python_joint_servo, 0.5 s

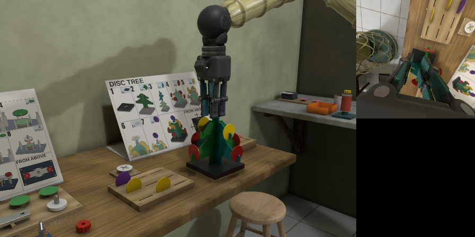R joints 131 9 68 103 -51 -70 -2, 587 178 215, -1 1 -100, 99 -16 -1, 22. Torso joints 510. Camera 102 863 411, 65 -72 -25, -75 -66 -2
arm.servo_j([2.278, 0.156, 1.184, 1.796, -0.898, -1.228, -0.029])
arm.gripper.move(0.022)
torso.move(0.510)

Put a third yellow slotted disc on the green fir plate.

arm.servo_j([2.151, -0.097, 1.177, 1.509, -0.917, -1.230, -0.085])
